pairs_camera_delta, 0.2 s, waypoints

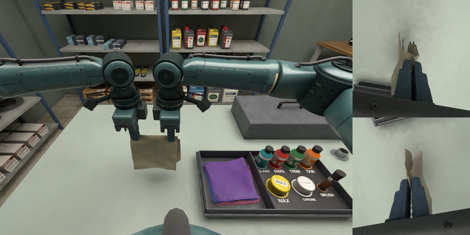R -15 57 458, -1 76 65, 0 65 -76, 5. L -124 54 460, 0 76 65, 1 -65 76, 3. Base. Head 0 40. Camera 546, 0 -77 -64

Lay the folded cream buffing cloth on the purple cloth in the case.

R: position x=+23 y=-9 z=+7 rotation rx=+2.3 ry=+0.0 rz=+0.0 grip=-1 | L: position x=+23 y=-8 z=+7 rotation rx=+2.2 ry=+0.0 rz=+0.0 grip=+1 | head pan=+0.0 tilt=+0.1
